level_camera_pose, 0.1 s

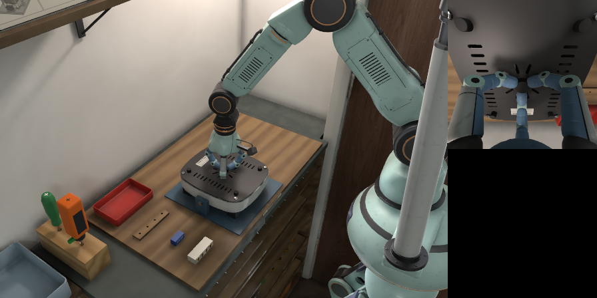R 0 799 925, -1 100 0, -90 -1 -43, 18, tips 0 -17 131, 15 9 132, -15 8 131. Base. Camera 892, 0 61 79, 100 0 0
R500700481499600500410499457018t500500500i500500500m500500500 B500500500

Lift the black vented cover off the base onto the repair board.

R500698481499600500410499457003t500515489i479488480m521489482
